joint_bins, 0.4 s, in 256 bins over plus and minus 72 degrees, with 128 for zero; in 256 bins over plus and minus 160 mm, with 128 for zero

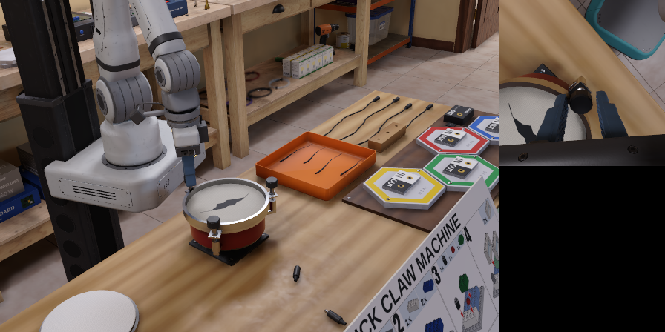R joints 34 1 139 0 40 113, 317 -172 124, -1 0 -100, -56 83 0, 32. Torso joints 419. Base. Camera 823 -1017 673, -35 80 -48, 93 37 -5

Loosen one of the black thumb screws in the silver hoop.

128 128 128 128 128 210 73 128 128 128 128
